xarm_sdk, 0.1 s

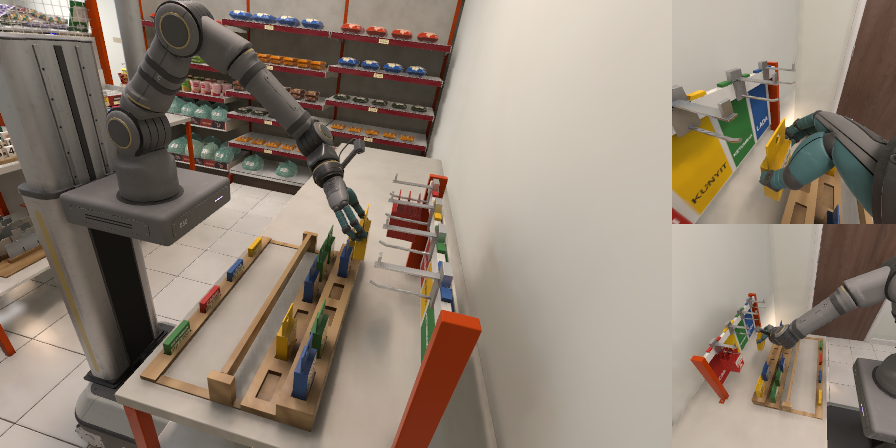R 609 -70 1005, 71 0 -71, 0 -100 0, 45, tips 13 10 105, 17 68 105, 3 68 105. Base. Camera 650 -632 1313, -15 86 -48, 97 23 11
arm.set_servo_cartesian([608.6, -70.1, 1004.6, -179.9, -45.1, 0.0])
arm.set_gripper_position(476)
arm.move_thumb(12.8, 10.4, 104.6)
arm.move_index(17.4, 67.8, 105.5)
arm.move_middle(3.3, 68.5, 105.3)
base.move(0.0, 0.0, 0.0)

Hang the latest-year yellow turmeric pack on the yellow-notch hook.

arm.set_servo_cartesian([627.7, -53.2, 1004.3, -179.7, -45.1, 0.0])
arm.set_gripper_position(318)
arm.move_thumb(12.8, 21.6, 103.5)
arm.move_index(17.9, 59.8, 105.1)
arm.move_middle(3.4, 64.7, 104.8)
base.move(0.0, -0.1, 0.0)
